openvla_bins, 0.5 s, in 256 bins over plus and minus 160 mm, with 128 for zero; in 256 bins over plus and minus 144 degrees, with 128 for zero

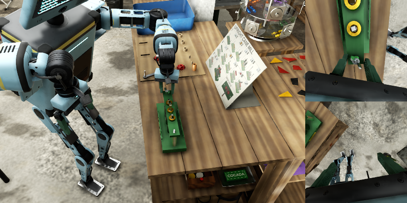R -241 53 839, 4 70 71, -47 64 -61, 110. L 72 -54 1280, 5 71 70, -98 -11 17, 44. Base. Camera 1012, -4 -71 -71

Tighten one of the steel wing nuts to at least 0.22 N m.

128 128 128 128 128 128 255 128 128 128 126 91 91 102 128 128 128
